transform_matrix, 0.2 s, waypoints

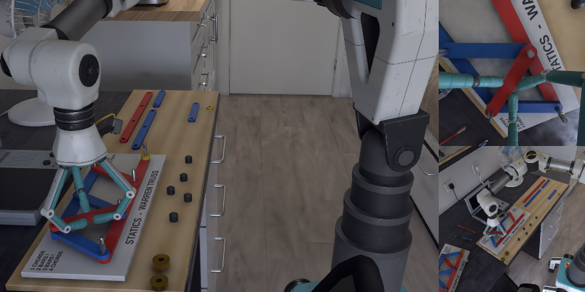R 590 84 21, 1 0 -100, -27 96 0, 20, tips 0 -21 167, 11 8 166, -11 8 166. Base. Camera 495 778 513, -16 -88 -44, -98 19 0
matrix: -0.962 -0.275 0.008 0.590 -0.275 0.962 0.002 0.084 -0.009 0.000 -1.000 0.021; gripper: 0.020; thumb: 0.000 -0.021 0.167; index: 0.011 0.008 0.166; middle: -0.011 0.008 0.166
base: 0.000 0.000 0.000

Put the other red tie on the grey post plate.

matrix: -0.961 -0.275 0.009 0.590 -0.275 0.961 0.001 0.084 -0.009 -0.001 -1.000 0.019; gripper: 0.005; thumb: 0.000 -0.016 0.165; index: 0.009 0.005 0.164; middle: -0.010 0.005 0.165
